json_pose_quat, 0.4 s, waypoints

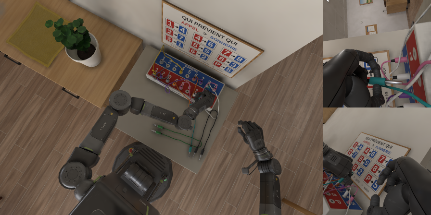R 611 -173 197, 33 73 -60, 25 55 80, 10, tips 17 29 106, 18 65 108, 6 43 74, -10 41 66, -21 39 60. L 662 43 130, 77 49 -41, -62 73 -29, 0, tips 16 -36 105, 24 -57 109, 6 -45 61, -10 -44 55, -22 -42 50. Base. Camera 339 71 1050, 12 10 -99, 64 -77 0
{"right": {"position": [0.611, -0.173, 0.197], "rotation": [0.097, 0.190, 0.875, 0.436], "gripper": 0.010, "thumb": [0.017, 0.029, 0.106], "index": [0.018, 0.065, 0.108], "middle": [0.006, 0.043, 0.074], "ring": [-0.010, 0.041, 0.066], "little": [-0.021, 0.039, 0.060]}, "left": {"position": [0.662, 0.043, 0.130], "rotation": [0.541, -0.362, 0.757, 0.064], "gripper": 0.000, "thumb": [0.016, -0.036, 0.105], "index": [0.024, -0.057, 0.109], "middle": [0.006, -0.045, 0.061], "ring": [-0.010, -0.044, 0.055], "little": [-0.022, -0.042, 0.050]}, "base": [0.000, 0.000, 0.000]}

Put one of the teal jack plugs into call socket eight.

{"right": {"rotation": [0.097, 0.190, 0.875, 0.435], "gripper": 0.011, "index": [0.017, 0.065, 0.108], "ring": [-0.010, 0.041, 0.065], "little": [-0.022, 0.039, 0.059]}, "left": {"position": [0.660, 0.048, 0.117], "thumb": [0.019, -0.047, 0.100], "index": [0.021, -0.044, 0.101], "ring": [-0.010, -0.045, 0.054]}}
